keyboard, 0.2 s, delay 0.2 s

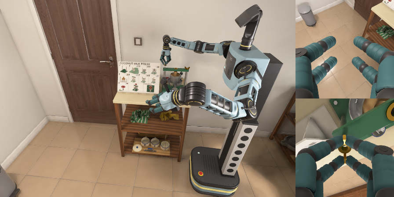R 165 624 1525, 1 100 -1, 82 -1 -57, 0, tips 18 -7 129, 19 7 129, -19 7 129, -19 -7 129. L 23 432 603, -62 56 55, 66 0 75, 25, tips 19 20 131, 19 -21 131, -19 -21 131, -19 20 131. Base. Camera 907, 0 56 83, 100 0 0

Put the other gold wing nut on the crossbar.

L> x1
